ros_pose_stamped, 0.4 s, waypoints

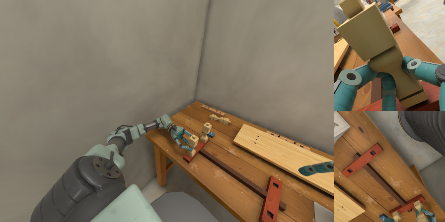R 352 -136 326, 0 0 -100, -37 93 0, 142, tips 0 -82 147, 71 41 147, -71 41 147. L 458 232 85, -6 -99 -11, -100 6 2, 7, tips 0 23 146, 5 -3 145, -5 -3 145. Base. Head 45 35. Camera 88 63 583, 58 58 -57, 70 -71 0
right_pose: {position: {x: 0.3521, y: -0.1358, z: 0.3262}, orientation: {x: 0.187, y: -0.982, z: 0.000, w: 0.001}}
right_gripper: {position: 0.1421}
right_thumb: {thumb_x: 0.0000, thumb_y: -0.0818, thumb_z: 0.1467}
right_index: {index_x: 0.0707, index_y: 0.0408, index_z: 0.1467}
right_middle: {middle_x: -0.0707, middle_y: 0.0408, middle_z: 0.1467}
left_pose: {position: {x: 0.4582, y: 0.2324, z: 0.0849}, orientation: {x: 0.515, y: -0.539, z: 0.453, w: 0.489}}
left_gripper: {position: 0.0070}
left_thumb: {thumb_x: 0.0000, thumb_y: 0.0229, thumb_z: 0.1460}
left_index: {index_x: 0.0046, index_y: -0.0035, index_z: 0.1453}
left_middle: {middle_x: -0.0050, middle_y: -0.0032, middle_z: 0.1455}
base: {forward: 0.0000, left: 0.0000, turn_left: 0.000}
head: {pan: 0.778, tilt: 0.605}

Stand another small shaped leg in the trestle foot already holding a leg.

right_pose: {position: {x: 0.3520, y: -0.1358, z: 0.3263}, orientation: {x: 0.188, y: -0.982, z: 0.000, w: 0.001}}
right_index: {index_x: 0.0707, index_y: 0.0408, index_z: 0.1468}
right_middle: {middle_x: -0.0707, middle_y: 0.0408, middle_z: 0.1468}
left_pose: {position: {x: 0.4577, y: 0.2325, z: 0.0804}, orientation: {x: 0.515, y: -0.540, z: 0.453, w: 0.489}}
left_gripper: {position: 0.0218}
left_thumb: {thumb_x: 0.0000, thumb_y: -0.0022, thumb_z: 0.1327}
left_index: {index_x: -0.0253, index_y: 0.0118, index_z: 0.1183}
left_middle: {middle_x: 0.0240, middle_y: 0.0118, middle_z: 0.1204}
base: {forward: 0.0000, left: 0.0001, turn_left: 0.000}
